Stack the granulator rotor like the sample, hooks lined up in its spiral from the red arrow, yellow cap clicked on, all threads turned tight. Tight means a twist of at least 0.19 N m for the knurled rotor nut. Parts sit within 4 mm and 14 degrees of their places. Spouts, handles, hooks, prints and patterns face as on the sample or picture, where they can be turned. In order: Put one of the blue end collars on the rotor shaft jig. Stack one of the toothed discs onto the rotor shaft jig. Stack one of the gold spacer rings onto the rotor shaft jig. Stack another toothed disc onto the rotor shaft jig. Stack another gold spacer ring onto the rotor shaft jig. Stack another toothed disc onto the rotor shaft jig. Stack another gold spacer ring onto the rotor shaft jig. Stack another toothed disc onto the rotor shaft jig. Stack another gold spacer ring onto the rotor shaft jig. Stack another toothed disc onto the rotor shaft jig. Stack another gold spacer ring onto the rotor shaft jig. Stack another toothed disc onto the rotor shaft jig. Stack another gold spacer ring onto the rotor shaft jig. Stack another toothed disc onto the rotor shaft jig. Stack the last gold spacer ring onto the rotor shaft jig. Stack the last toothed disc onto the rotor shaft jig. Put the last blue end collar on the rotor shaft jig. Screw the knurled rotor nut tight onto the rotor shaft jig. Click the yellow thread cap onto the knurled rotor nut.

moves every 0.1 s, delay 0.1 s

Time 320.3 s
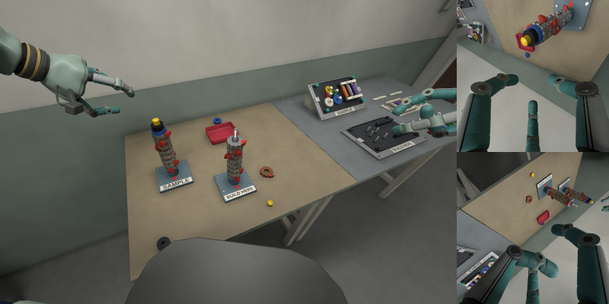C545 R592557329440571538440429538060t500528602i537521647m463522647e644540243 L429557362543570557457571444056t500536647i531482646m469482647e363546280 E507545

hold
hold
hold
L501499498
hold
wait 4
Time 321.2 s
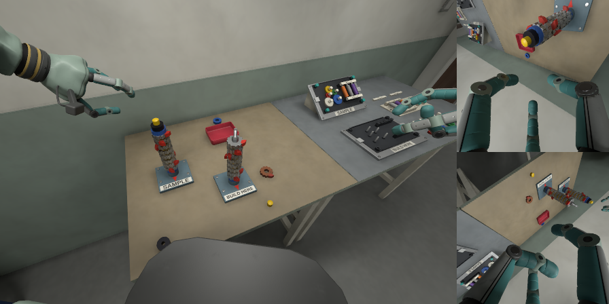C545 R592557329440571538440429538060t500528602i537521647m463522647e644540243 L429557361543570557457571444056t500536647i531482646m469482647e363546280 E507545

B500499502
B499496507
B499491515
B498486523
B498481532
B498476539
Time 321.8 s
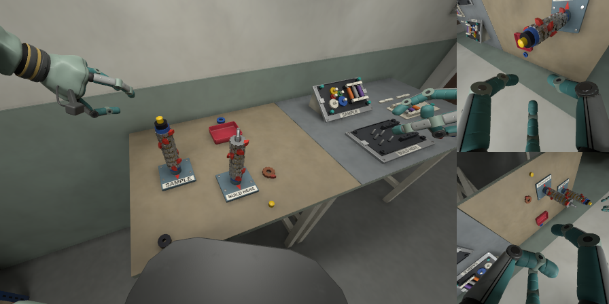C545 R592556329440571538440429538060t500528602i537521647m463522647e646540244 L429557361543570557457571444056t500536647i531482646m469482647e364546277 E507545

B498472546
B497468553
B497464560
B497460565
B497458570
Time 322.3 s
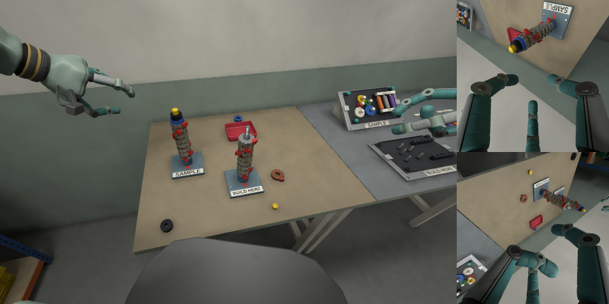C545 R592556329440571538440429538060t500528602i537521647m463522647e646540246 L429557361543570557457571444056t500536647i531482646m469482647e365546276 E507545

L502498499 B497455575
B497453579
B497450582
B497449584
B497448586
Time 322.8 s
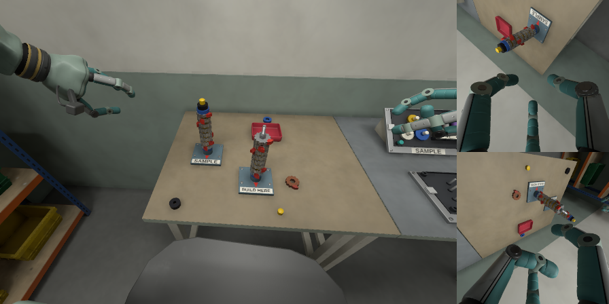C545 R592556329440571538440429538060t500528602i537521647m463522647e647540247 L429557362543570557457571444056t500536647i531482646m469482647e365546275 E507545

B497448586
B497448586
B497449585
B497450584
B497451581
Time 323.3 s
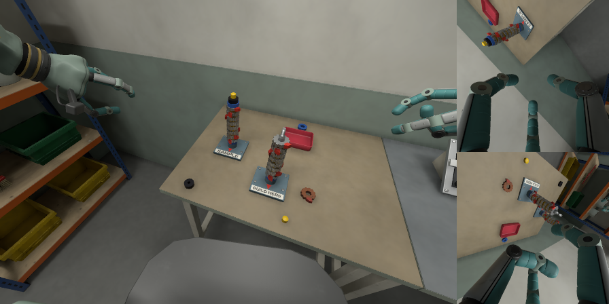C545 R592557329440571538440429538060t500528602i537521647m463522647e646540247 L429557362543570557457571444056t500536647i531482646m469482647e364546275 E507545

B497453578
B497455574
B497458569
B498461564
B498465558
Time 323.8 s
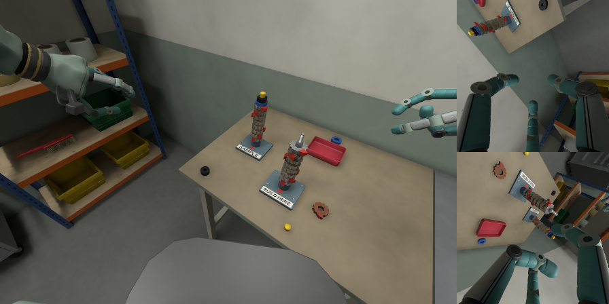C545 R592557329440570538440429538060t500528602i537521647m463522647e645540246 L429557362543570557457571444056t500536647i531482646m469482647e364546277 E507545

B497469552
B497473545
B498478538
B498482530
B498487522
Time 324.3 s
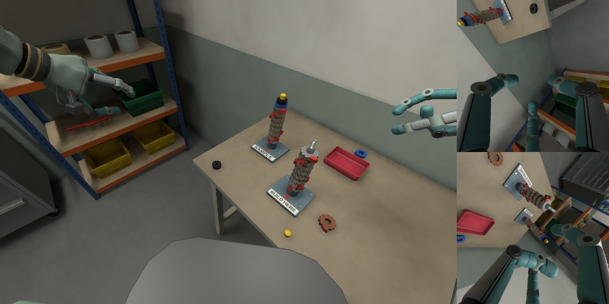C545 R592557329440570538440429538060t500528602i537521647m463522647e644540244 L429557361543570557457571444056t500536647i531482646m469482647e363546278 E507545

B499492513
B500497505
hold
hold
hold
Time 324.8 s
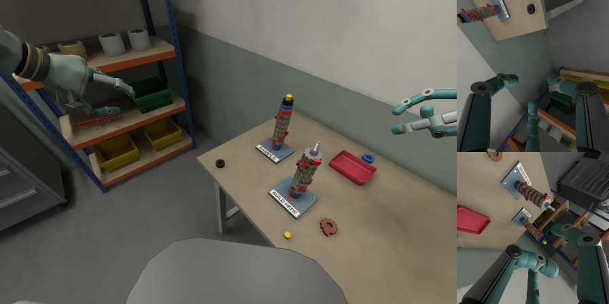C545 R592557329440571538440429538060t500528602i537521647m463522647e644540243 L429557361543570557457571444056t500536647i531482646m469482647e363546280 E507545

hold
hold
hold
hold
hold
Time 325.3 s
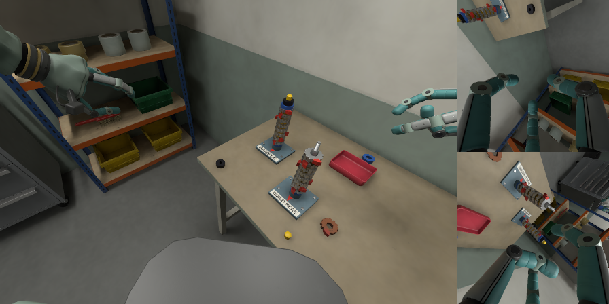C545 R592557329440571538440429538060t500528602i537521647m463522647e644540243 L429557361543570557457571444056t500536647i531482646m469482647e363546280 E507545

hold
E498500
E482500
E453500
E421500
E402500
E403500
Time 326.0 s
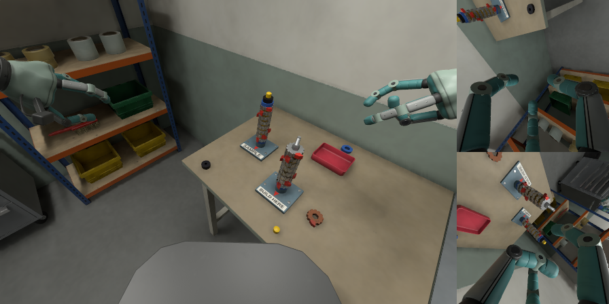C545 R570557345434571525434429525060t500528602i537521647m463522647e639540271 L405557344531570564469571437056t500536647i531482646m469482647e356546251 E496545

E426500
hold
hold
hold
hold
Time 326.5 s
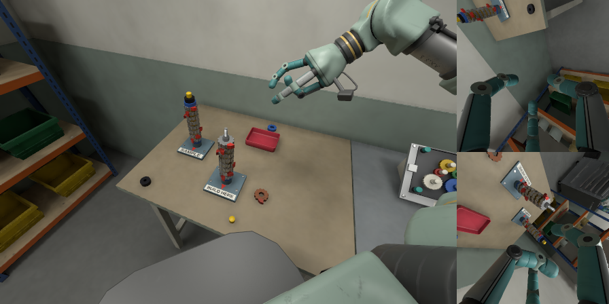C545 R532557361429571504430429503060t500528602i537521647m463522647e620540312 L375557310510570570490571430056t500536647i531482646m469482647e357546206 E478545

hold
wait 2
R501501502500498498500
R503504506500496496500
R505510515500493493500
R507516522500490490500
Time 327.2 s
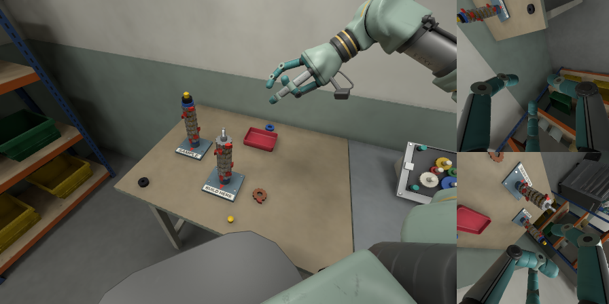C545 R532558363431573501427431501060t500528602i537521647m463522647e618539315 L374557309509570570491571430056t500536647i531482646m469482647e357546206 E478545

R508522529501487487500
R508525532502485485500
R509526534503484484500
R509526534503484484500
R509526534504484484500
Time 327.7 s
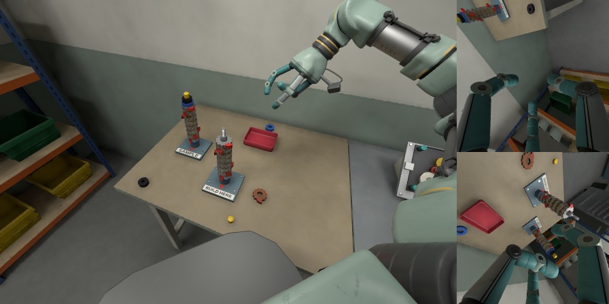C545 R536568376448585490417447483060t500528602i537521647m463522647e604536327 L374557309509570570491571430056t500536647i531482646m469482647e357546206 E478545

R508527533505484484500
R508526533506484484500
R508527533507484484500
R508527533507484485500
R507528532508484486500
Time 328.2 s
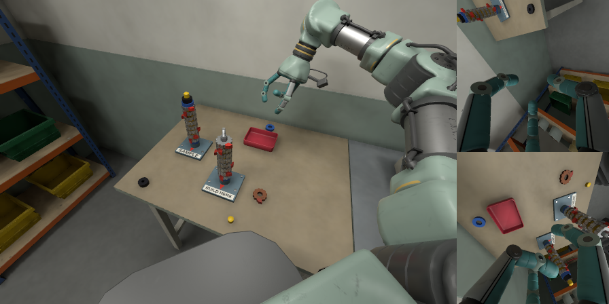C545 R541581391473595487414470459060t500528602i537521647m463522647e587537338 L375557309509570570491571430056t500536647i531482646m469482647e358546205 E478545

R507528532509484486500
R507527531510484486500
R507527531511484487500
R507528530511484488500
R507529530512484488500e475515509
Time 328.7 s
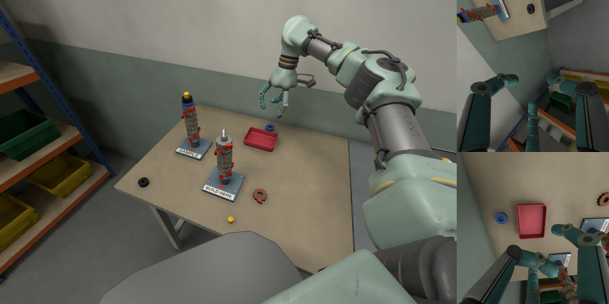C545 R544594406496600496424494436060t500528602i537521647m463522647e573543344 L375557309509570570491571430056t500536647i531482646m469482647e358546205 E478545

R507529529512484488500e479513505
R507529529513484489500e483517505
R508529528513484490500e488520503
R507530527514484491500e493520502
R508530526514484491500
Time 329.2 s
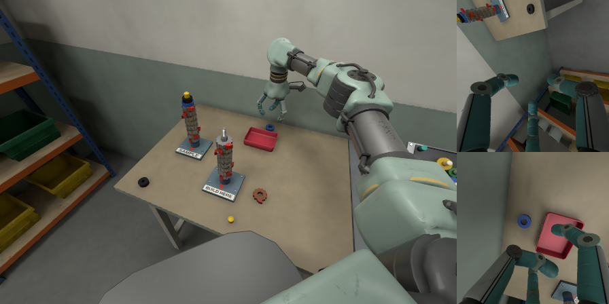C545 R548608420511598515443518420060t500528602i537521647m463522647e567550345 L375557309509570570491571430056t500536647i531482646m469482647e358546205 E478545

R507530522514485492500
R506527518513486494500
R504521512510489496500
R502514507507493497500
R501507502
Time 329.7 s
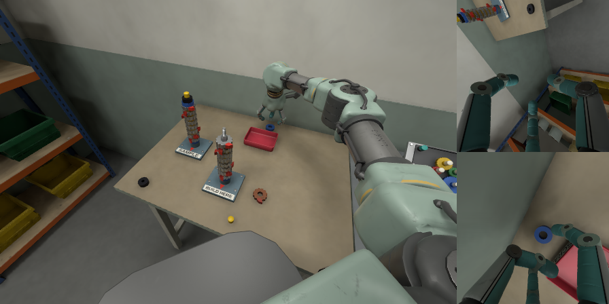C545 R550620430516592535463538415060t500528602i537521647m463522647e570556345 L375556309509570570491571430056t500536647i531482646m469482647e358546205 E478545

R501502499502499500500
hold
hold
hold
hold
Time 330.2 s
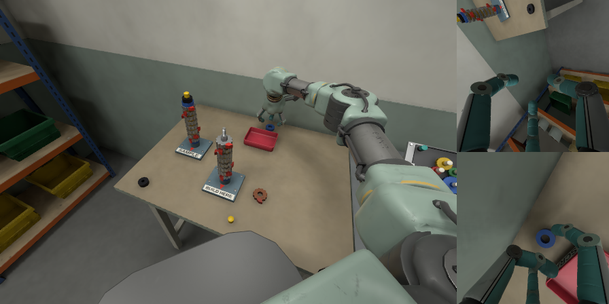C545 R550621430516591537465541416060t500528602i537521647m463522647e571557344 L375556309509570570491571430056t500536647i531482646m469482647e358546205 E478545

hold
R501499499
hold
hold
R501498499
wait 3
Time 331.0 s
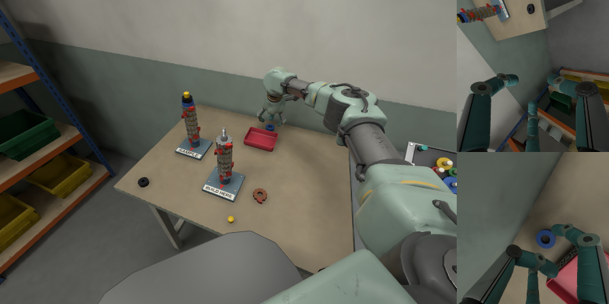C545 R551621430516591537464540416060t500528602i537521647m463522647e571557344 L375557309509570570491571430056t500536647i531482646m469482647e358546205 E478545

R501503498
R501508498
R501514498
R500515499
R500514499
R500510499
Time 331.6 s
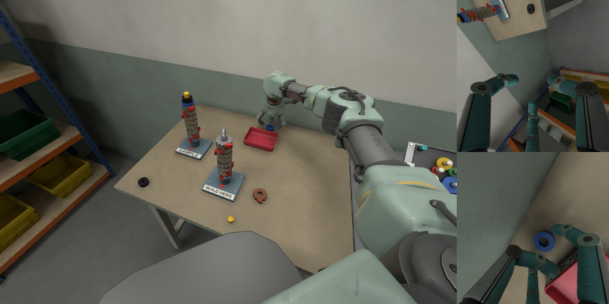C545 R550626430515591537464540416060t500528602i537521647m463522647e570560344 L375556309509570570491571430056t500536647i531482646m469482647e358546205 E478545

R501505498
hold
hold
hold
Ri491495500m508495500
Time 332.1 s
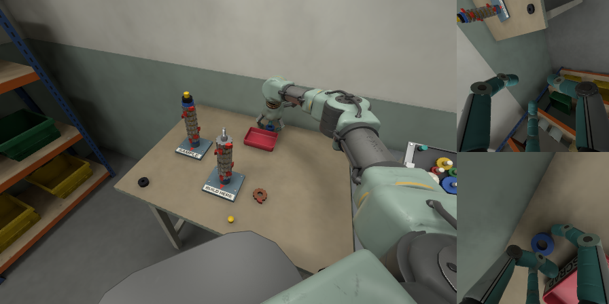C545 R551628430516591537464541416060t500528602i537521647m463522647e569561344 L375556309509570570491571430056t500536647i531482646m469482647e358546205 E478545

Ri495497502m505497502
Ri495497502m505497502
Ri494497502m505497502
Ri494497502m505497502
Ri494497501m506496501
